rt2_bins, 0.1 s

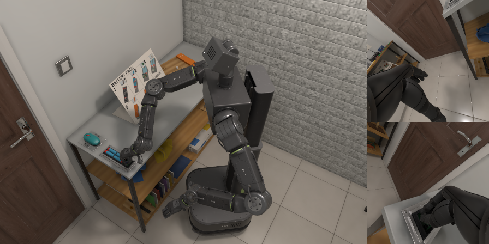R 564 54 794, 9 -5 -100, 98 -19 9, 0, tips 12 31 104, 19 41 105, 4 45 106, -8 36 47, -18 35 43. L 331 331 731, 0 0 -100, -100 0 0, 81, tips 13 10 103, 18 -89 104, 3 -89 105, -11 -90 102, -24 -88 86. Base. Camera 349 996 2116, -7 -67 -74, -99 12 -1

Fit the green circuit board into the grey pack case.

0 128 128 128 128 128 128 255 128 127 128 128 129 129 128 129 128 128 128 128 128 128 128 128 128 128 128 128 128 0 128 128 128 128 128 128 128 128 128 128 128 128 128 128 128 128 128 128
